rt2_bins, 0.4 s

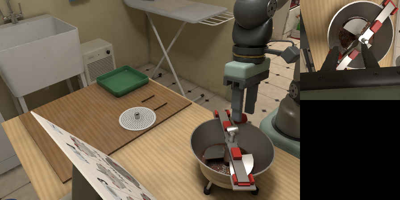R 427 -15 1032, 17 17 -97, 99 2 17, 46. Camera 861 205 1390, -50 -65 -57, -77 64 -7

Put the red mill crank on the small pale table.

0 118 127 126 96 131 174 148
